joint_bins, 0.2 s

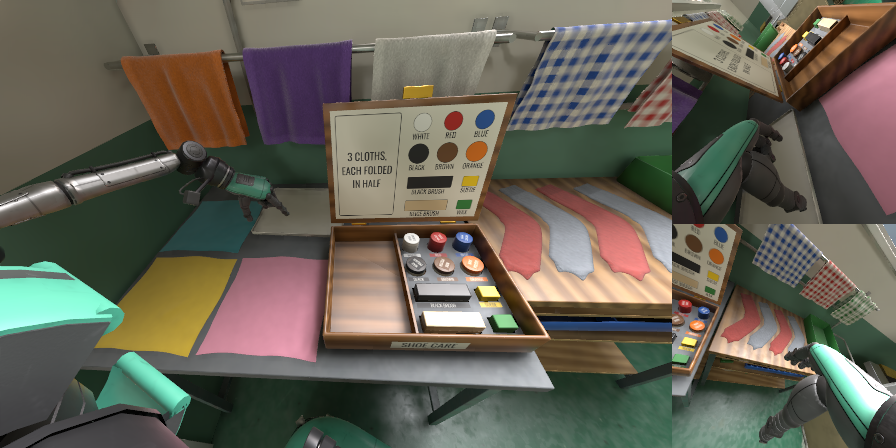R joints 50 113 -18 122 104 -69 24, 404 -377 339, 0 0 -100, 100 0 0, 96, tips 15 -12 123, 21 106 124, 4 106 125, -13 107 122, -28 104 102. L joints 87 90 -90 92 126 -55 -75, 475 437 100, 16 2 -99, -51 86 -7, 61, tips 15 5 124, 15 -99 126, 6 -44 74, -10 -40 66, -22 -39 60. Torso joints 234. Base. Head 26 35. Camera 138 38 491, 65 36 -67, 43 -90 -6

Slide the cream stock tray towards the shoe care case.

128 128 128 128 128 128 128 255 128 128 128 128 128 128 128 128 128 128 128 128 128 128 128 124 113 130 91 140 113 93 172 128 129 128 128 126 128 128 128 128 128 128 128 128 128 128 128 128 128 128 128 128
